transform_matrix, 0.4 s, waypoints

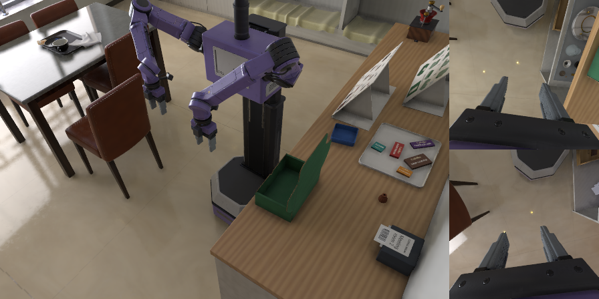R 402 -212 187, 1 1 -100, 0 100 1, 59. L 441 123 188, 0 0 -100, -1 100 0, 59. Base. Camera 1127 886 1174, -51 -49 -71, -65 76 -6
right matrix: -1.000 0.002 0.006 0.402 0.002 1.000 0.007 -0.212 -0.006 0.007 -1.000 0.187; gripper: 0.059
left matrix: -1.000 -0.006 0.002 0.441 -0.006 1.000 -0.003 0.123 -0.002 -0.003 -1.000 0.188; gripper: 0.059
base: 0.000 0.000 0.000

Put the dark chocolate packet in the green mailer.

right matrix: -1.000 0.002 0.004 0.403 0.002 1.000 0.007 -0.212 -0.004 0.007 -1.000 0.187
left matrix: -1.000 -0.006 0.000 0.443 -0.006 1.000 -0.003 0.123 0.000 -0.003 -1.000 0.187
base: -0.025 0.000 0.000
